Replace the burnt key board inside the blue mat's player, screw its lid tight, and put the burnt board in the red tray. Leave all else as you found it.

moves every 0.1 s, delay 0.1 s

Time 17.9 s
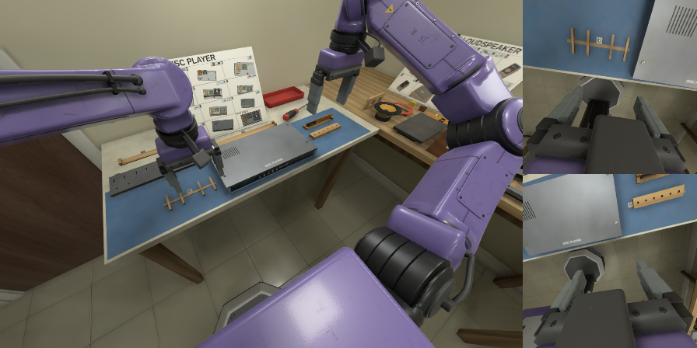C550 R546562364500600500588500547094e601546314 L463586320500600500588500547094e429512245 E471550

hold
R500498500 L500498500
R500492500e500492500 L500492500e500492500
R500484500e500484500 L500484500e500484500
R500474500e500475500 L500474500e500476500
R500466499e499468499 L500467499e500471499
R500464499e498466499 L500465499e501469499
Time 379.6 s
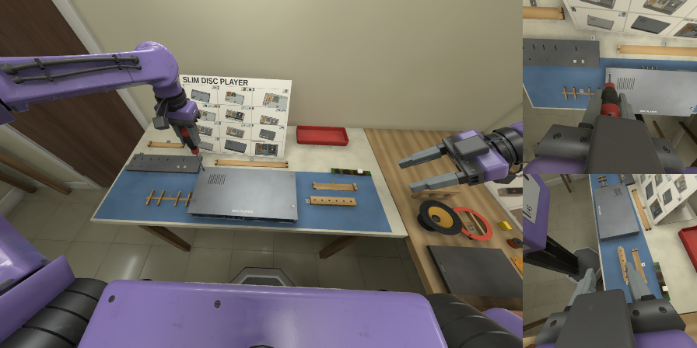C555 R585585309430571506508500600056e634578230 L446599352500600500595500469030e398530286 E502555

L501503500501587499500
L500503500501586499500
L500503500501587499500e486528506
L500503499501587499500
L499503499501587499500
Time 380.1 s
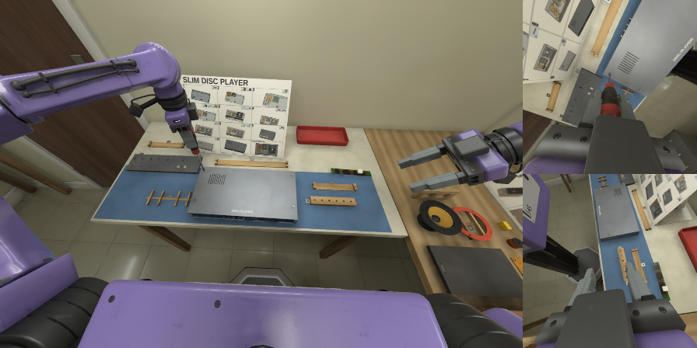C555 R585585309430571506508500600056e634578230 L447599352499600499513500401030e393539289 E502555

L499503499501587499500e489526504
L499503500500587499500
L499503500500587499500
L498502500500587499500e492524503
L498503500500587498500
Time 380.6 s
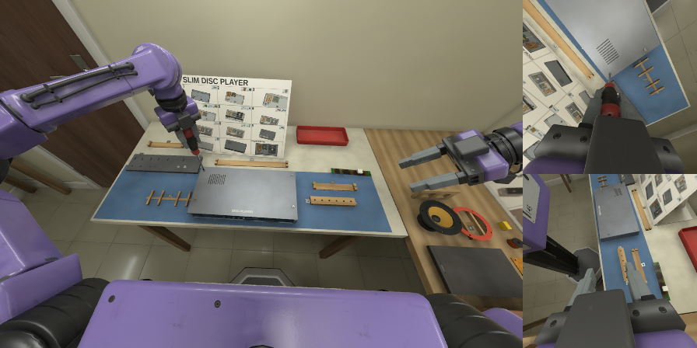C555 R585585309430571506508500600056e634578230 L447599351499600500416499446030e390548291 E502555

L498503500500583498500
L498503501500562498500
hold
L500502500500517499500
hold
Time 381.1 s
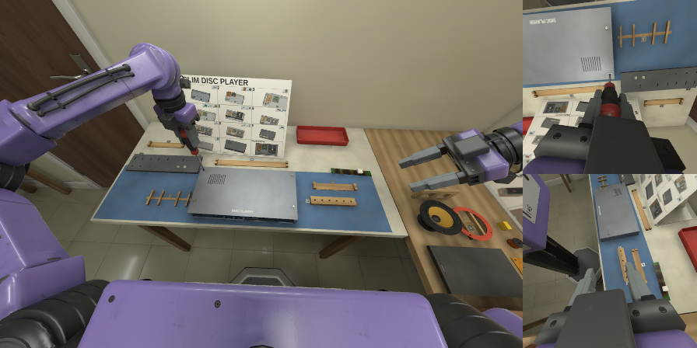C555 R585585309430571506508500600056e634578230 L446599351500600500407500536030e388554292 E502555

L500502500
hold
hold
L500499500
L500496500500496499500
L500496500500475499500e500496499
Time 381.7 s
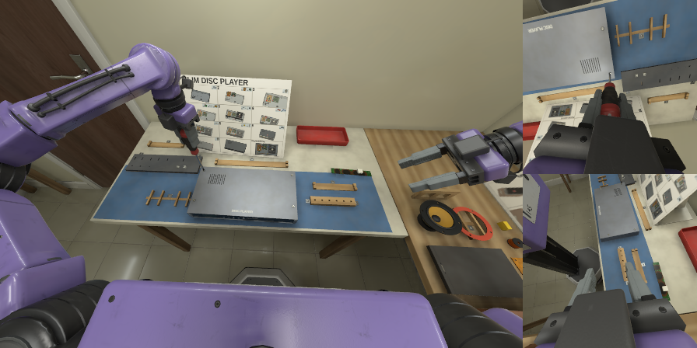C555 R585585309430571506508500600056e634578229 L446599351500600500409500540030e388554291 E502555

L501496500500451499500e500492497
L501497500500431500500
L501499500500421500500
L501499501500417500500
L502499501500415500500e505480495
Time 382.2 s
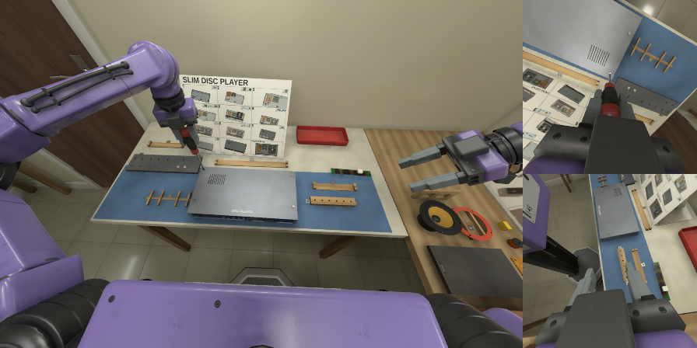C555 R585585309430571506508500600056e634578229 L446598351500600500404500472030e389551290 E502555

L501499501500414500500
L501499501500414500500
L500499501500414500500e508478495
L500499502500414500500
L500499501499414500500
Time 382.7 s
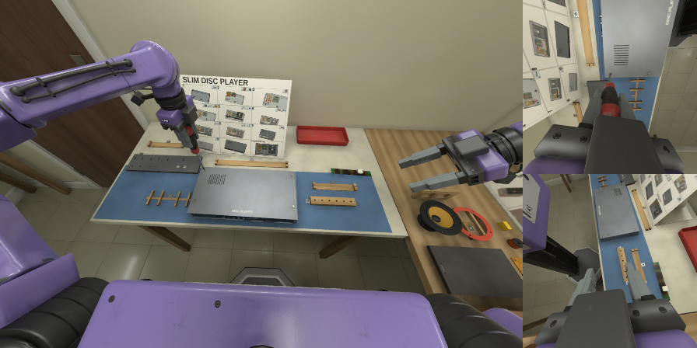C555 R585585309430571506508500600056e634578229 L447598352500600501472501404030e391542288 E502555

L500500502499414499500e512476494
L499500501500415500500
L498499501500415500500e513477492
L498499501500415500500
L498499501500414500500
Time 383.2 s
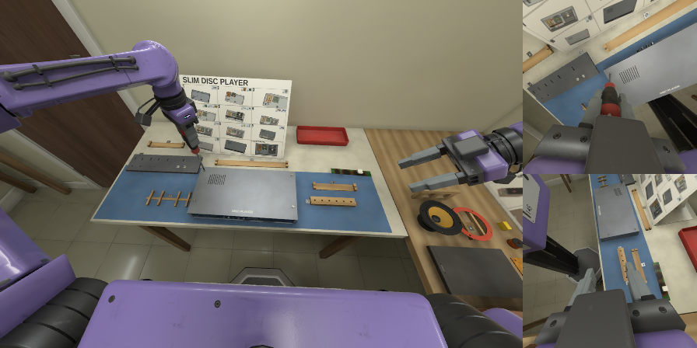C555 R585585309430571506508500600056e634578229 L447598352500600500581500442030e396533286 E502555

L498499501500414500500e521473491
L498499500500414500500
L498499500500414500500e525473490
L498499499500414500500
L498499499500414500500e532473490
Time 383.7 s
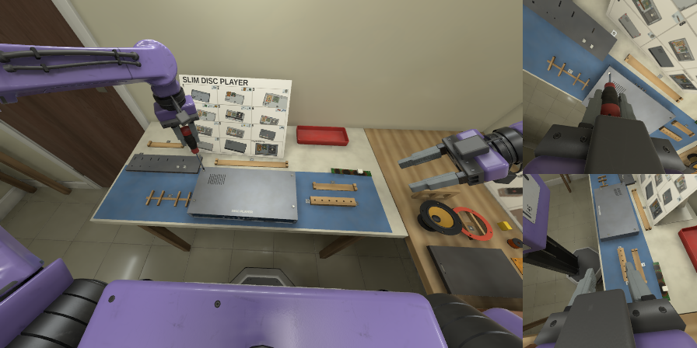C555 R585585309430571506508500600056e634578229 L446598352500600500588500548030e404523283 E502555

L498500499500418500500
L499502499500439500500
L499505499500468500500
L499505500500508500500e494505502
L500504501501541500500e479515506
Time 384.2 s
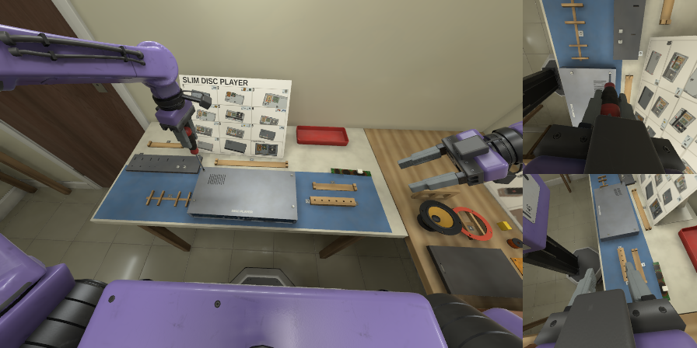C555 R585585309430571506508500600056e634578229 L446599352500600500523500597030e415514280 E502555

L500503502500564500500e469522508
L501503502500575499500
L500503502500579499500
L501503501500580499500e469529509
L501503501500581499500
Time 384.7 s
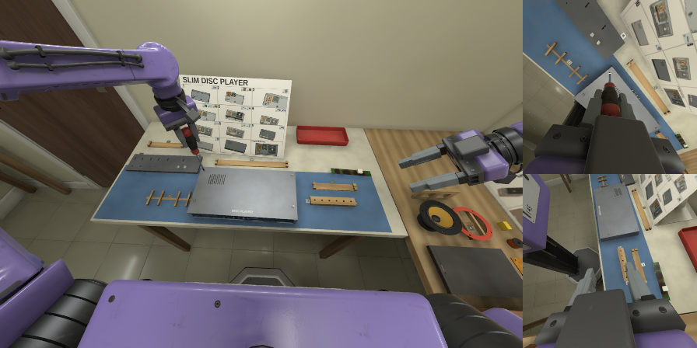C555 R585585309430571506508500600056e634578229 L446599352499600500587501550030e406521282 E502555

L501503501500581499500
L501503501500582499500e476530508
L501503500500582499500
L501503500500582499500
L500503500500581499500e482528507
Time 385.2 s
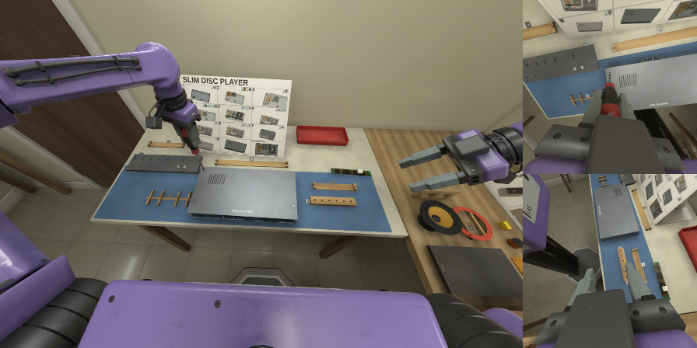C555 R585585309430571506508500600056e634578230 L447599352499600500586501450030e398530286 E502555

L500503500500581499500
L500503499500582499500
L500503499500582499500e486527505
L499503499501583499500
L499503499500583499500
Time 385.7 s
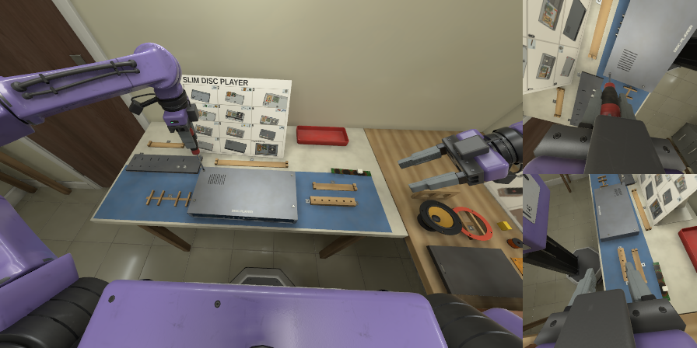C555 R585585309430571506508500600056e634578230 L447599352499600500501500400030e393539288 E502555

L499503499500579499500
L499503500500560499500
L499503500500538499500e494514502
hold
hold
